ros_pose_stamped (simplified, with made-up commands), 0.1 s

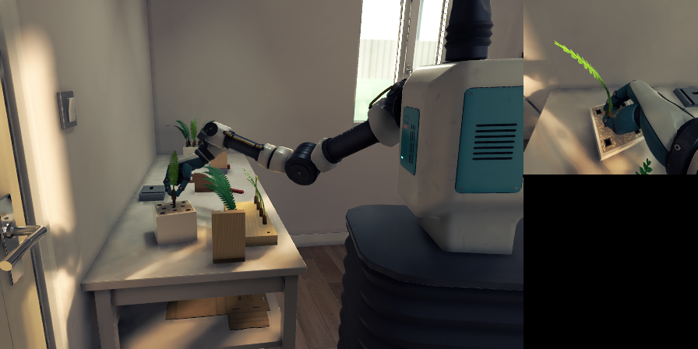R 651 -421 922, 14 49 -86, 98 -17 6, 7, tips 16 35 124, 23 56 125, 6 57 125, -10 43 56, -22 41 51. Base. Camera 282 627 1269, 8 -96 -26, -100 -9 1
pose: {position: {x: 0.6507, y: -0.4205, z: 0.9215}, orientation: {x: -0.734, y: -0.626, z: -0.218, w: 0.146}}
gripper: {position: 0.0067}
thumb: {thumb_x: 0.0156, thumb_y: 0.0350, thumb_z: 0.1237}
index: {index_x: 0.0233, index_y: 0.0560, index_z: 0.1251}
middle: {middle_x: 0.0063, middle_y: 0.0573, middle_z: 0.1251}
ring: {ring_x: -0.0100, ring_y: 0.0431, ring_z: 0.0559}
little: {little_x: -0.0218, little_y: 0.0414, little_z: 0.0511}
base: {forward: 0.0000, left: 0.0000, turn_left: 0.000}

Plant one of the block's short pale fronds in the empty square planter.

pose: {position: {x: 0.6499, y: -0.4196, z: 0.9152}, orientation: {x: -0.735, y: -0.629, z: -0.211, w: 0.141}}
gripper: {position: 0.0000}
thumb: {thumb_x: 0.0164, thumb_y: 0.0475, thumb_z: 0.1197}
index: {index_x: 0.0219, index_y: 0.0496, index_z: 0.1229}
middle: {middle_x: 0.0060, middle_y: 0.0513, middle_z: 0.1222}
ring: {ring_x: -0.0104, ring_y: 0.0425, ring_z: 0.0560}
little: {little_x: -0.0211, little_y: 0.0406, little_z: 0.0520}
base: {forward: -0.0001, left: -0.0001, turn_left: 0.000}
